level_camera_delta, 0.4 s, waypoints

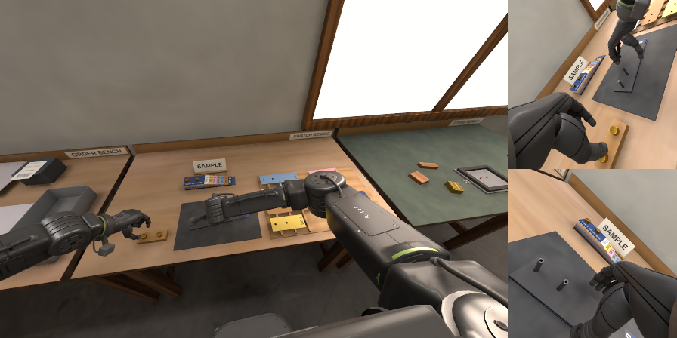R -147 596 347, -3 100 -1, -27 0 96, 62, tips 12 2 104, 18 76 105, 3 76 105, -11 77 102, -23 78 91. L -360 530 248, 1 100 0, -35 0 -94, 17, tips 13 -19 104, 13 -60 105, 5 -37 63, -8 -34 56, -18 -33 51. Base. Camera 625, 0 71 71, 100 0 0

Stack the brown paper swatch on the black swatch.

R578469513500504500501t500499500i500500500m500501500r500500500l500501500 L500500500500500500500t500500500i500500500m499500500r500500500l500500500
